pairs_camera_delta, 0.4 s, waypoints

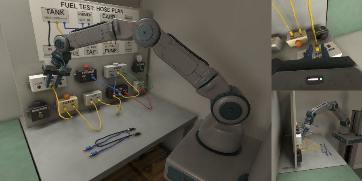R -403 -27 770, -48 77 42, -71 -5 -70, 28. Camera 509, 4 -93 -37

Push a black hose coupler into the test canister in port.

position x=+7 y=-10 z=-12 rotation rx=+0.3 ry=+0.0 rz=+0.2
